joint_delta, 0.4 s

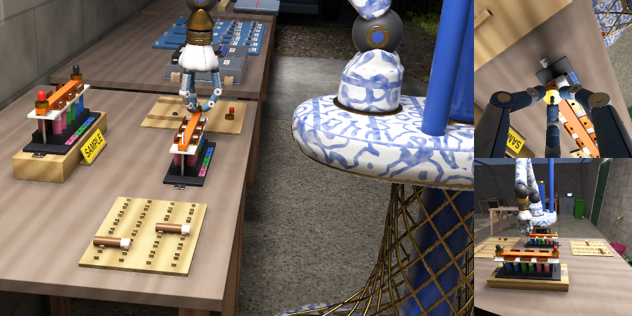R joints 7 25 12 119 -8 37 -109, 457 21 105, 1 0 -100, -49 87 -1, 20, tips 0 -20 146, 15 9 146, -14 8 146. Torso joints 590. Base. Camera 265 1389 557, 6 -92 -39, -99 -9 5

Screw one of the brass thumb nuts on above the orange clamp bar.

R403494385502576497933485t500511495i487492493m515495493 B500500500
